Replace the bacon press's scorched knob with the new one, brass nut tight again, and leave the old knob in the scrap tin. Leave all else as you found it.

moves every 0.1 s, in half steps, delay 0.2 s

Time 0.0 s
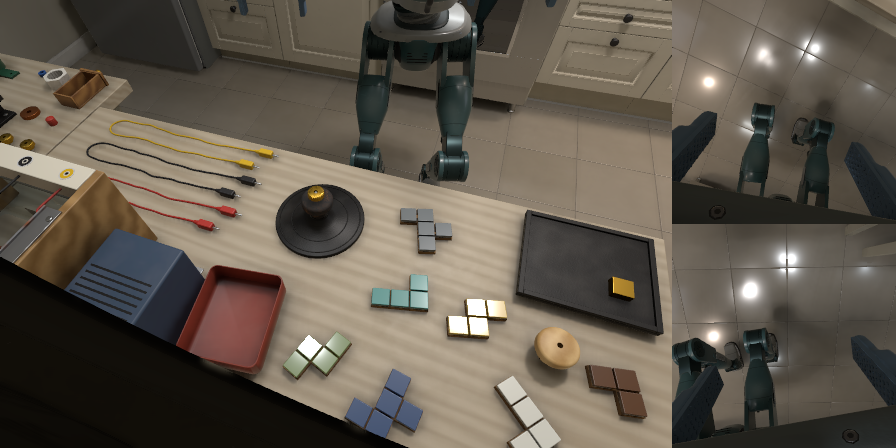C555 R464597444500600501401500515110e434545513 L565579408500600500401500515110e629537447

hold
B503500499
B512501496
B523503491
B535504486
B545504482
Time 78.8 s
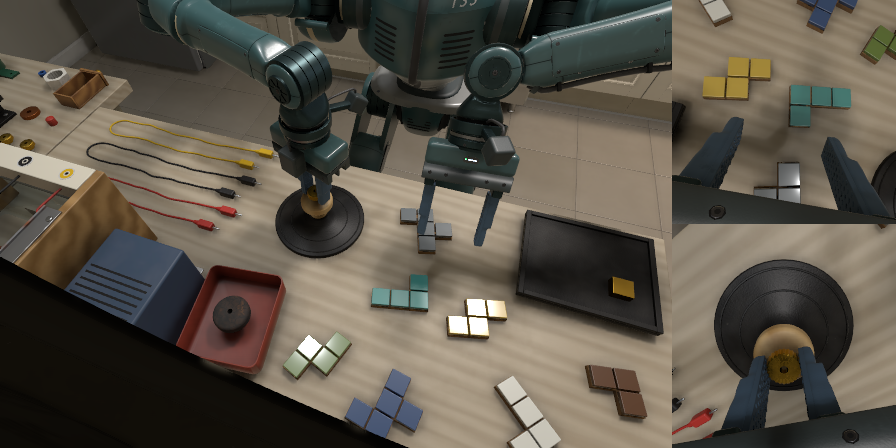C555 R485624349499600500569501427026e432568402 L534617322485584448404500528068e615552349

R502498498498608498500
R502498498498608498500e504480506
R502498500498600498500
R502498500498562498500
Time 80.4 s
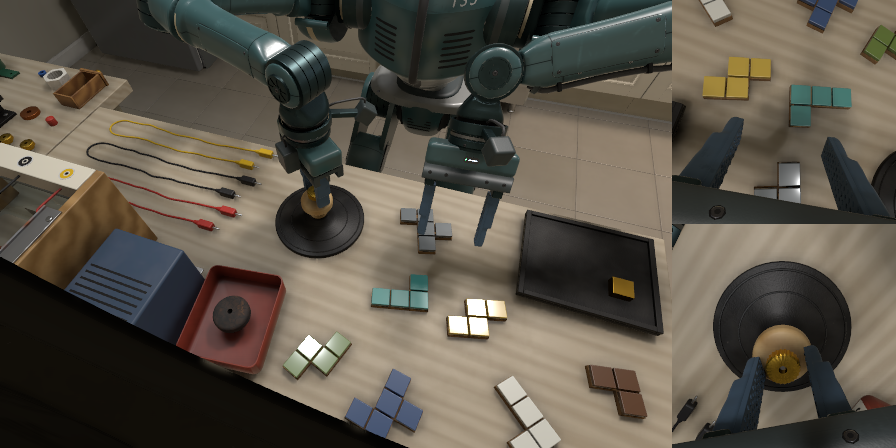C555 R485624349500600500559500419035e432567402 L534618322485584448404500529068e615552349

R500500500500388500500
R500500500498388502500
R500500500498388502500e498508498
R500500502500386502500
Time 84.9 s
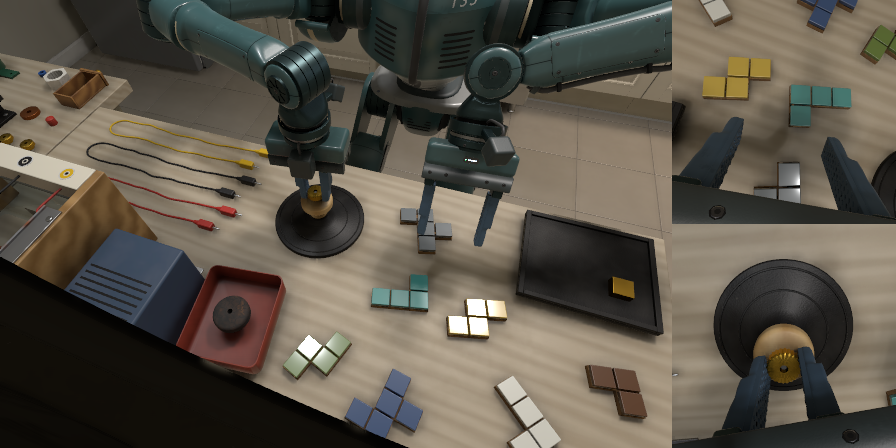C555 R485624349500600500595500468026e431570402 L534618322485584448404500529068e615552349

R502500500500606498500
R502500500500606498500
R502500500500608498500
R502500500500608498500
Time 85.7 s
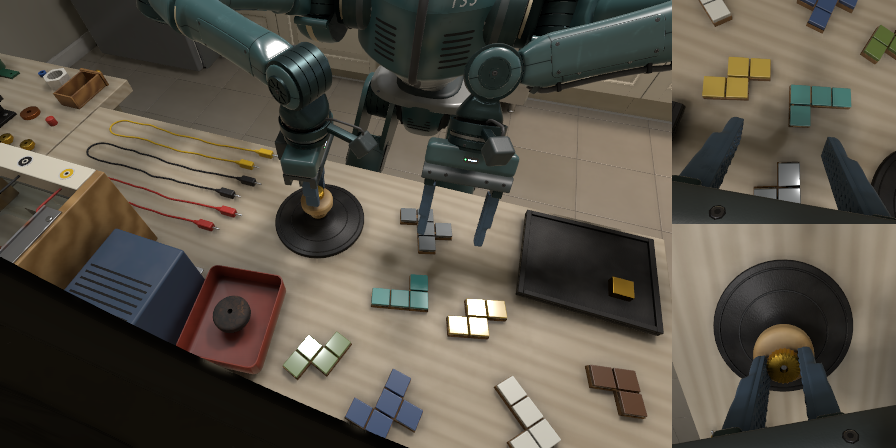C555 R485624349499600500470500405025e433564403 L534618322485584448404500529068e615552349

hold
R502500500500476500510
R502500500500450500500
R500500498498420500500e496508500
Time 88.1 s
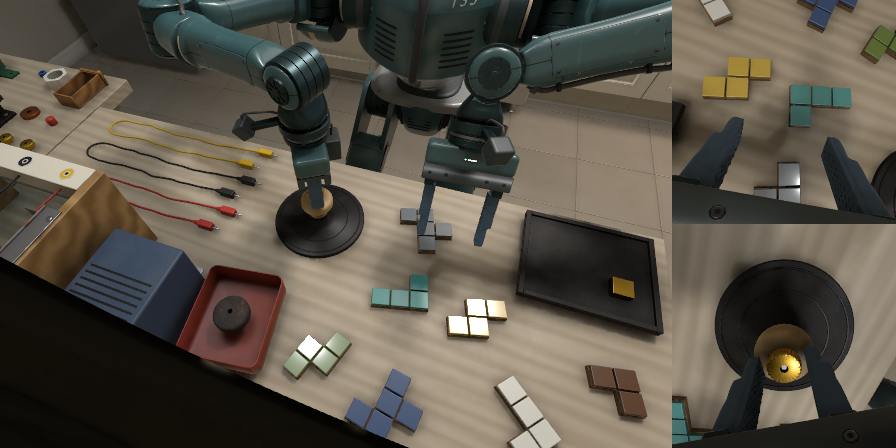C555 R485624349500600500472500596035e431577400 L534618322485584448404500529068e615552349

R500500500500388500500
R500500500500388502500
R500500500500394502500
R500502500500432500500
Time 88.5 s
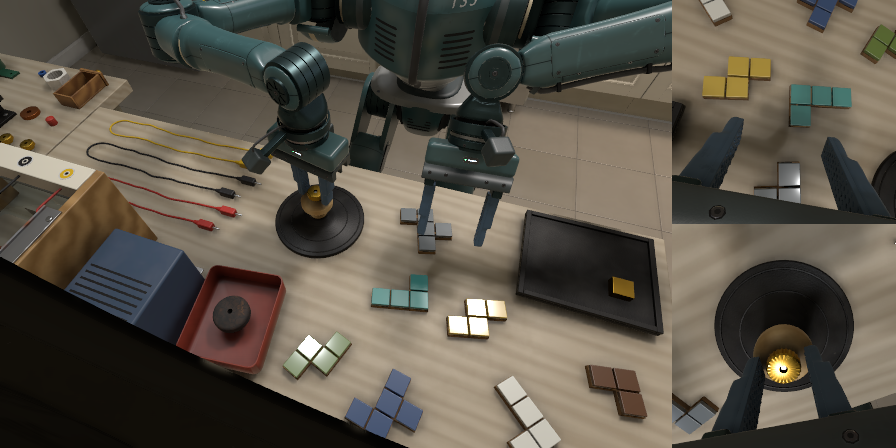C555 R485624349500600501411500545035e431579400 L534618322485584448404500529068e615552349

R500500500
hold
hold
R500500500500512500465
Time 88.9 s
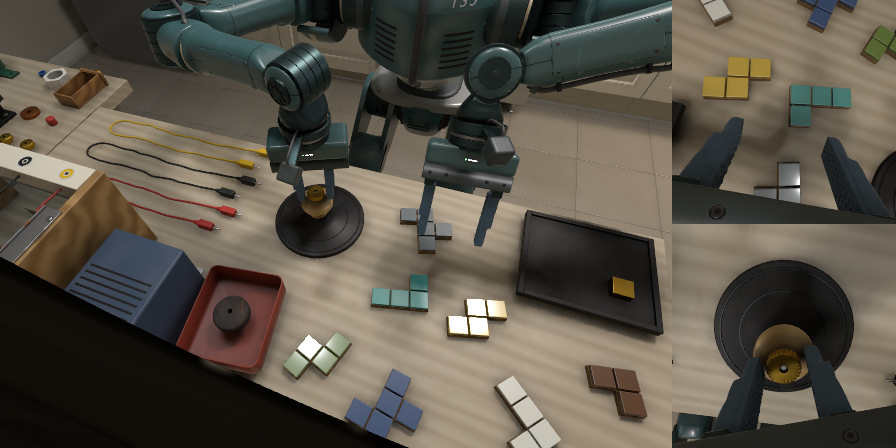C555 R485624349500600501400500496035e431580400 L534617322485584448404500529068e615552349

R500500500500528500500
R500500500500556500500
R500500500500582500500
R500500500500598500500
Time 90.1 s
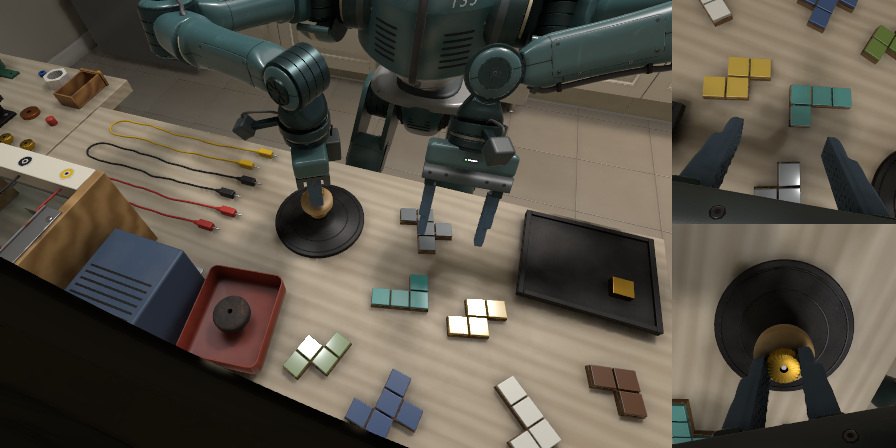C555 R485624349500600500496500600026e431577401 L534618322485584448404500529068e615552349

R500500500500610500500
R500500500502608500500
R500500500500608498500e504480502
R502500500500610498500
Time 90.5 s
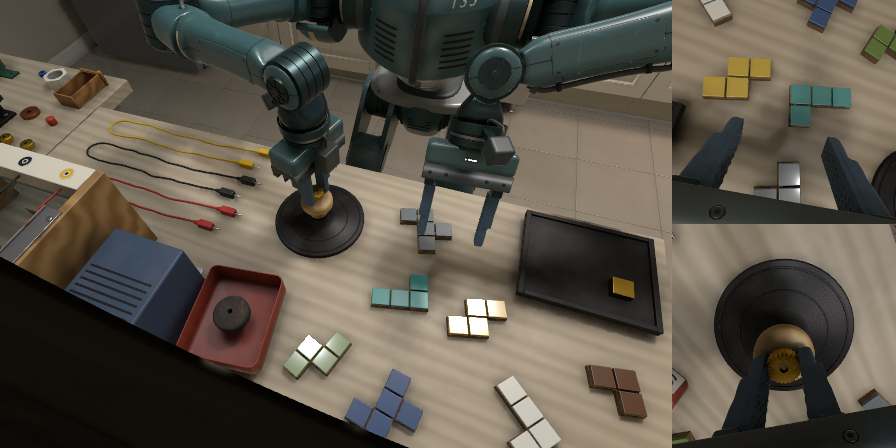C555 R485624349500600500569500572026e431575401 L534618322485584448404500529068e615552349

R502500500500610498500
R502500500500610498500
R502500500500610498500
R502500500500610498500
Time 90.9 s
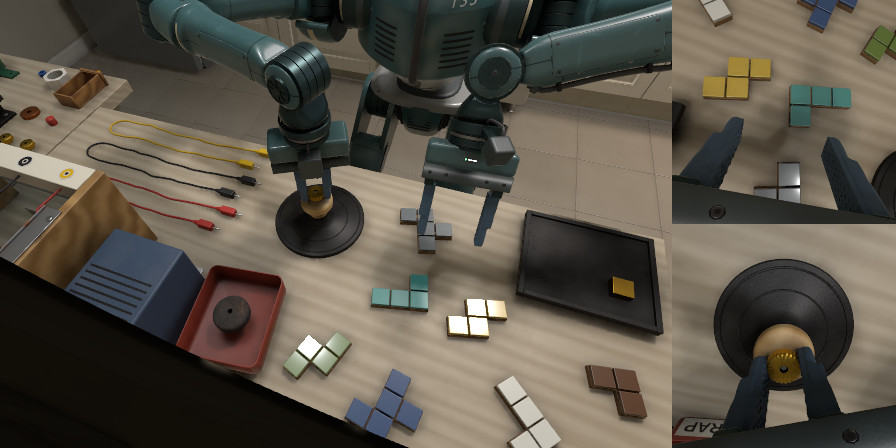C555 R485624349500600500600500501026e431571402 L534618322485584448404500528068e615552349

R502500500500610498500
R502500500500610496500
R502500500500602496500e502482506
R502500500500564498500
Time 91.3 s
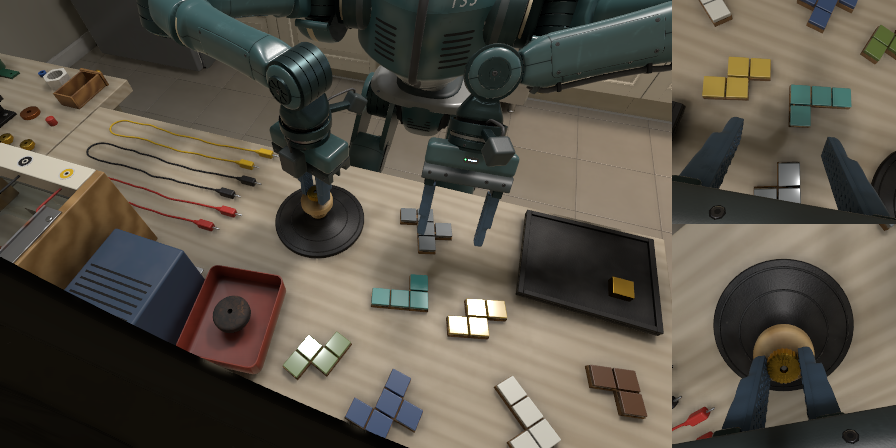C555 R485625349499600500570501429026e432569402 L534618322485584448404500529068e615552349

R502500500500524500500
hold
hold
R500500498498502500517
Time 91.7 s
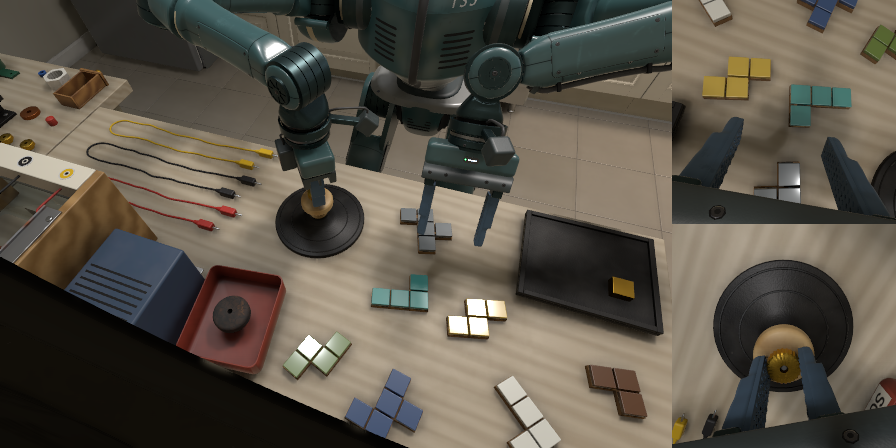C555 R485625349500600500529500404026e432566403 L534618322485584448404500529068e615552349

hold
hold
R500500500
hold
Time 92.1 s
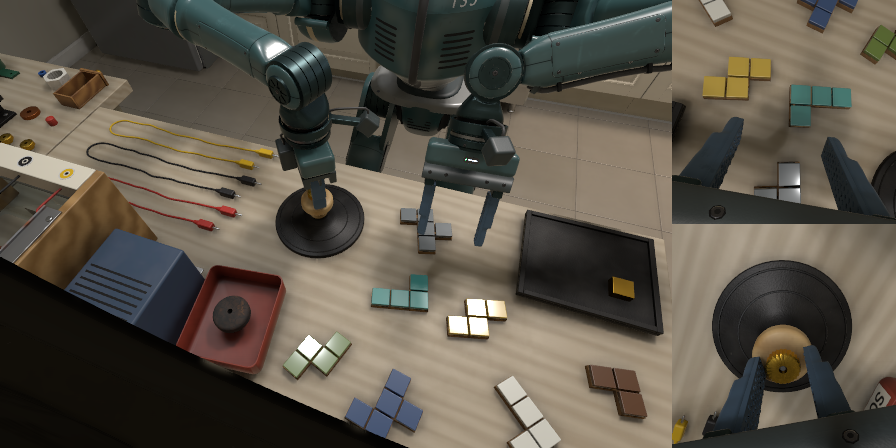C555 R485625349500600499529500404039e432566403 L534618322485584448404500529068e615552349

hold
R500482500502500500527
R498460504
R495434514
R488420529
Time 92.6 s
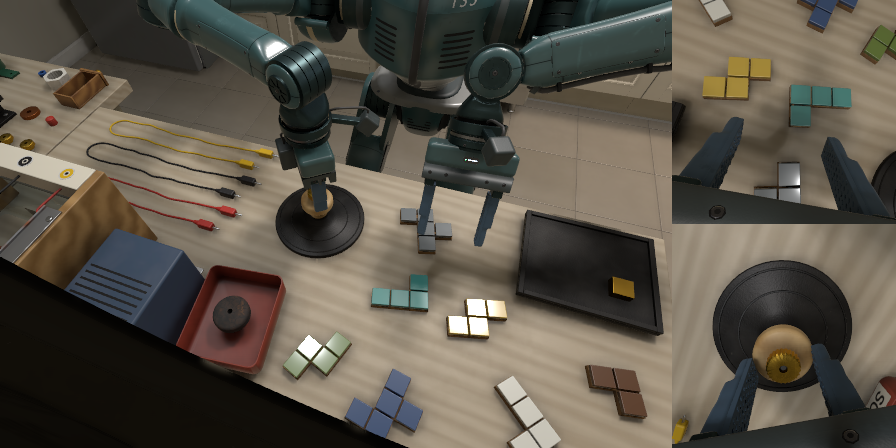C555 R485623349500600500528500404051e433566403 L534618322485584448404500529068e615552349

R479420551
R472434566
R473454558
R482472541502500498500
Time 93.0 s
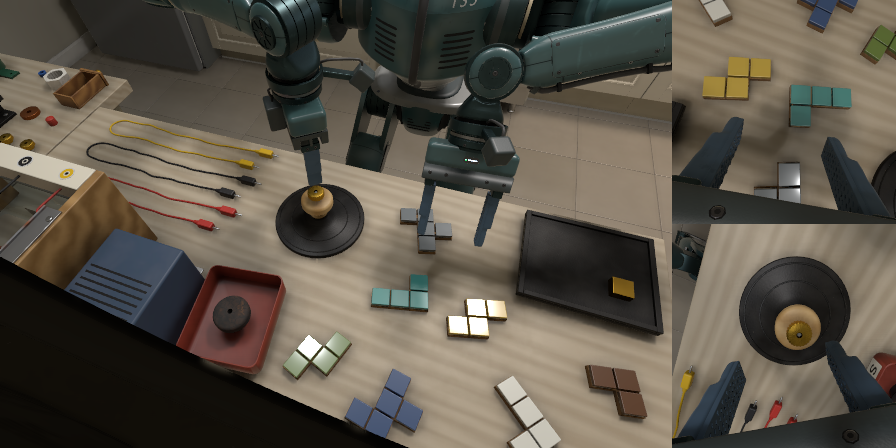C555 R483608355500600500528500404070e430560409 L534618322485584448404500529068e615552349

R491488521
hold
hold
hold
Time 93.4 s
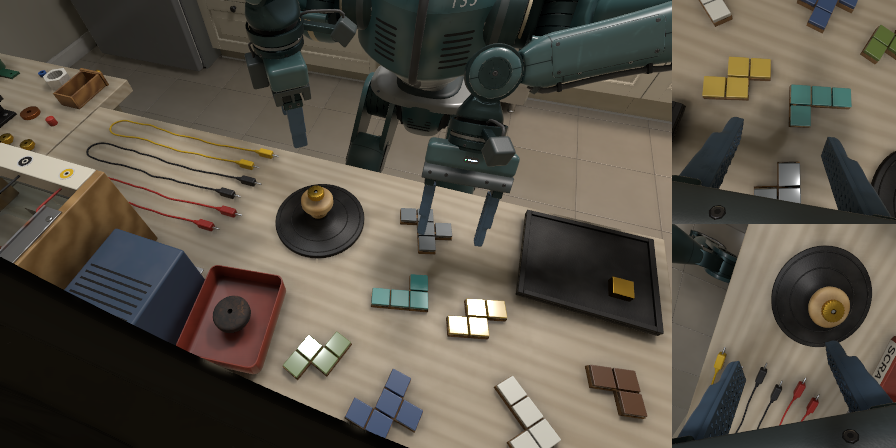C555 R478601364501600500528500404070e426558417 L534618322485584448404500529068e615552349

hold
hold
hold
hold
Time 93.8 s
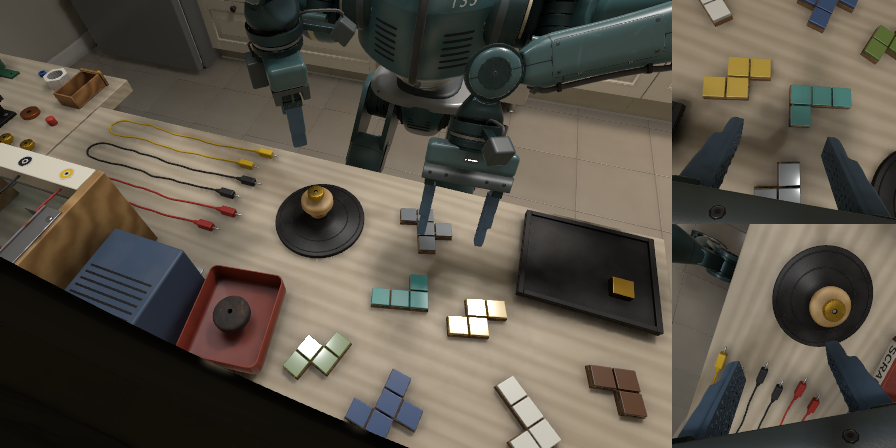C555 R478601364501600501528500404070e426558417 L534618322485584448404500529068e615552349

hold
hold
hold
hold
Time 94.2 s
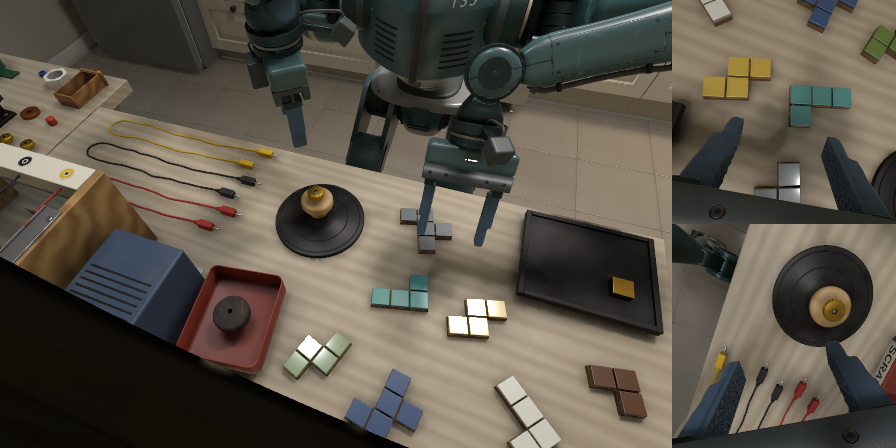C555 R478601364501600501528500404070e426558417 L534618322485584448404500529068e615552349

done
